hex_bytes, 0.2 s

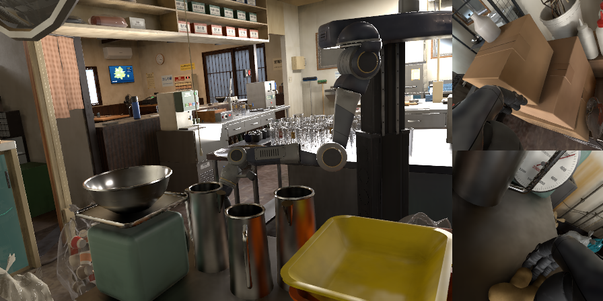R -67 465 1086, 0 100 0, -82 0 -57, 47, tips 15 11 125, 21 77 126, 4 69 126, -13 84 121, -28 71 109. L 613 16 743, 0 100 0, -18 0 98, 96, tips 15 12 123, 21 -106 124, 4 -106 125, -13 -107 122, -28 -104 102. Camera 482, -2 19 98, 100 9 0

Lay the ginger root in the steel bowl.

8008008008008008008C88008008008008008007FF7D680280080080080C7D7800800800800800800800000800800800800800800800800800800800800800800800
